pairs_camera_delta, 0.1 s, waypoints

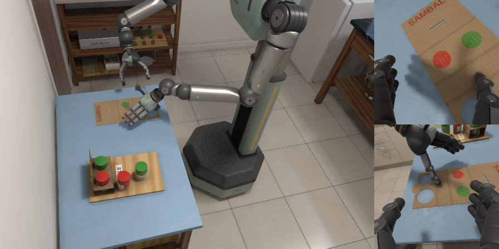R -259 -229 1644, 25 95 -19, -96 22 -17, 108, tips 0 -64 145, 23 62 146, 0 62 146, -23 62 146. L -249 -56 1568, -70 47 54, 30 -49 82, 126, tips 0 74 145, 23 -74 147, 0 -74 147, -23 -74 147. Base. Camera 2007, 9 -65 -75

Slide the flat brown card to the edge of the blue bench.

R: position x=+0 y=+1 z=+1 rotation rx=-0.1 ry=+0.0 rz=+0.2 grip=-1 thumb thumb_x=+0 thumb_y=+0 thumb_z=+0 index index_x=+0 index_y=+1 index_z=+0 middle middle_x=+0 middle_y=+1 middle_z=+0 ring ring_x=+0 ring_y=+1 ring_z=+0 | L: position x=+56 y=-2 z=+22 rotation rx=-1.3 ry=+1.5 rz=+0.4 thumb thumb_x=+0 thumb_y=+2 thumb_z=-1 | base forward=+1 left=+0 turn_left=+0.0
